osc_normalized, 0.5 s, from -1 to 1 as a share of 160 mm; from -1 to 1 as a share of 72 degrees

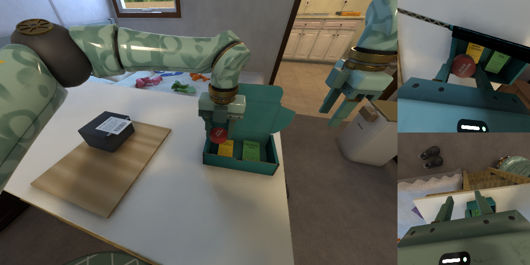R 630 -251 158, -1 0 -100, -100 -2 1, 50. L 564 26 92, 0 0 -100, 6 -100 -1, 50. Base. Head 14 42. Camera 241 -2 390, 71 20 -67, 25 -97 -2

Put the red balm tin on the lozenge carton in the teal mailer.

[0.000, 0.000, 0.000, 0.000, 0.000, 0.000, 0.09, 0.075, -0.122, -0.287, 0.000, 0.000, -0.012, 0.16, 0.000, 0.000, 0.000, 0.000, 0.000]
